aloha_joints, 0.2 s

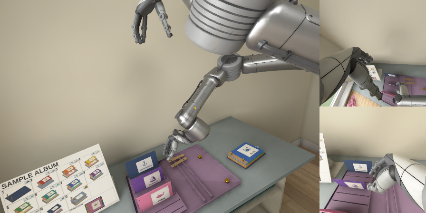R joints 94 14 -101 70 -129 65 -26, 724 105 174, 39 42 -82, 68 -73 -5, 27, tips 15 29 134, 24 72 136, 6 73 136, -11 73 131. L joints 113 43 -58 79 80 -101 59, 691 76 706, 0 0 -100, -100 0 0, 104, tips 9 10 133, 25 -112 135, 6 -113 135, -11 -113 131. Torso joints 809. Base. Camera 379 609 690, 51 -77 -38, -86 -48 -18
[1.972, 0.750, -1.013, 1.385, 1.397, -1.765, 1.033, 1.00, 0.009, 0.010, 0.133, 0.025, -0.112, 0.135, 0.006, -0.113, 0.135, -0.011, -0.113, 0.131, 1.636, 0.246, -1.761, 1.228, -2.257, 1.140, -0.447, 0.26, 0.015, 0.029, 0.134, 0.024, 0.072, 0.136, 0.006, 0.073, 0.136, -0.011, 0.073, 0.131, 0.809, 0.000, 0.000, 0.000]

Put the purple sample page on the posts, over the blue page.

[1.972, 0.750, -1.013, 1.385, 1.398, -1.765, 1.033, 1.00, 0.009, 0.010, 0.133, 0.025, -0.112, 0.135, 0.006, -0.113, 0.135, -0.011, -0.113, 0.131, 1.608, 0.219, -1.770, 1.124, -2.363, 0.975, -0.502, 0.26, 0.015, 0.029, 0.134, 0.025, 0.072, 0.136, 0.006, 0.073, 0.136, -0.011, 0.073, 0.131, 0.809, 0.000, 0.000, 0.000]
